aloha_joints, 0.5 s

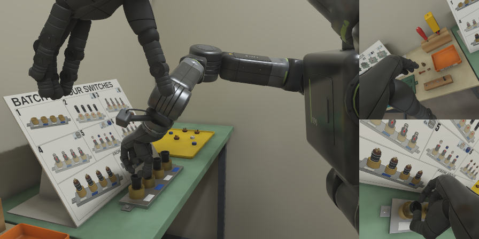R joints 106 -1 -103 84 69 -97 122, 517 47 60, 0 0 -100, 80 -60 0, 8, tips 17 30 107, 18 61 108, 6 44 63, -10 43 56, -22 42 51. L joints 108 71 -56 107 85 -102 33, 439 371 311, 0 0 -100, -100 0 0, 96, tips 15 12 123, 21 -106 124, 4 -106 125, -13 -107 122, -28 -104 102. Torso joints 213. Base. Camera 325 672 343, 13 -97 -22, -99 -13 -2
[1.892, 1.238, -0.972, 1.865, 1.485, -1.779, 0.576, 1.00, 0.015, 0.012, 0.123, 0.021, -0.106, 0.124, 0.004, -0.106, 0.125, -0.013, -0.107, 0.122, -0.028, -0.104, 0.102, 1.856, -0.023, -1.804, 1.471, 1.208, -1.698, 2.130, 0.08, 0.017, 0.030, 0.107, 0.018, 0.061, 0.108, 0.006, 0.044, 0.063, -0.010, 0.043, 0.056, -0.022, 0.042, 0.051, 0.213, 0.000, 0.000, 0.000]

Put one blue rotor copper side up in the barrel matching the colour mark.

[1.892, 1.238, -0.972, 1.866, 1.485, -1.780, 0.576, 1.00, 0.015, 0.012, 0.123, 0.021, -0.106, 0.124, 0.004, -0.106, 0.125, -0.013, -0.107, 0.122, -0.028, -0.104, 0.102, 1.874, -0.007, -1.789, 1.486, 1.218, -1.709, 2.117, 0.14, 0.017, 0.026, 0.106, 0.017, 0.068, 0.107, 0.006, 0.043, 0.073, -0.010, 0.041, 0.063, -0.022, 0.040, 0.058, 0.213, 0.000, 0.000, 0.001]
